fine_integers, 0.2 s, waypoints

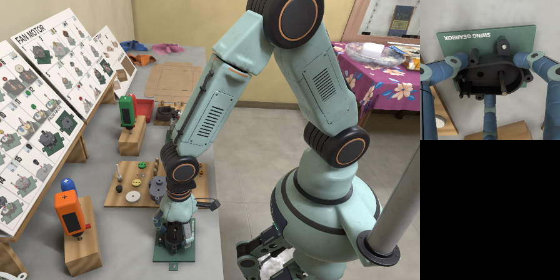R 374 104 40, 0 1 -100, 57 82 1, 64, tips 0 -38 146, 35 21 146, -36 21 147. Base. Camera 357 527 671, -9 -80 -60, -100 5 8
37414,10356,3979,-9381,-29967,-89,6360,0,-3752,14633,3461,2098,14620,-3579,2083,14671,0,0,0

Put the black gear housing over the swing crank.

37377,10331,3888,-9387,-29971,-88,4933,0,-3548,14583,3013,1896,14521,-3026,1890,14571,-8,-4,0
